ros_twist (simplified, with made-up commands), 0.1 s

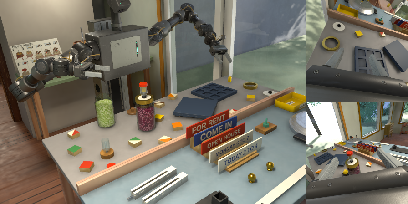R 442 -338 324, 75 66 -11, 66 -74 8, 110. L 463 532 174, 80 -20 -57, -16 -98 11, 72. Base. Camera 1592 -941 737, -72 55 -41, 63 78 -6

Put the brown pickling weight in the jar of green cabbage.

right_twist: {linear: {x: 0.000, y: 0.000, z: 0.000}, angular: {x: 0.00, y: 0.00, z: 0.00}}
right_gripper: {position: 0.110}
left_twist: {linear: {x: -0.054, y: 0.116, z: -0.123}, angular: {x: 0.03, y: 0.28, z: 0.61}}
left_gripper: {position: 0.072}
cmd_vel: {linear: {x: 0.000, y: 0.000}, angular: {z: 0.00}}
